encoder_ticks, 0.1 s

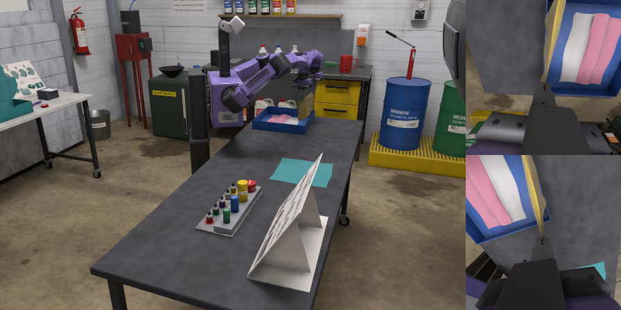R joints 133 14 59 87 -18 -94 32, 490 -25 216, 0 0 -100, 80 -60 0, 2. L joints 111 21 77 62 -31 -117 -48, 609 134 216, 0 0 -100, -80 60 0, 2. Torso joints 672. Base. Camera -156 -2122 817, 10 91 -40, 99 -12 -2
3565,2207,2717,3042,1841,984,2409,2,3315,2286,2928,2748,1696,713,1500,2,672,0,0,2048

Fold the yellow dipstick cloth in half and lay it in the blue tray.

3565,2211,2717,3045,1840,985,2408,0,3315,2282,2927,2746,1697,713,1502,0,672,0,0,2092
